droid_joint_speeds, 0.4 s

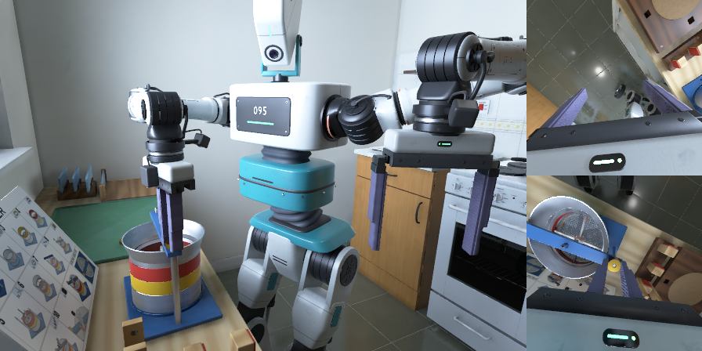R joints 95 -2 -91 72 -85 90 -101, 463 71 202, 0 0 -100, 9 100 0, 27. L joints 42 117 -37 122 112 -87 54, 270 470 274, 0 0 -100, 64 -77 0, 128. Torso joints 368. Base. Camera 750 609 484, -69 -68 -24, -70 71 1

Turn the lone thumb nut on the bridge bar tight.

[0.00, 0.00, -0.01, 0.00, 0.01, -0.01, 0.28, 0.83, 0.00, 0.00, 0.00, 0.00, 0.00, 0.00, 0.00, 0.00, 0.000, 0.000, 0.000, 0.000]
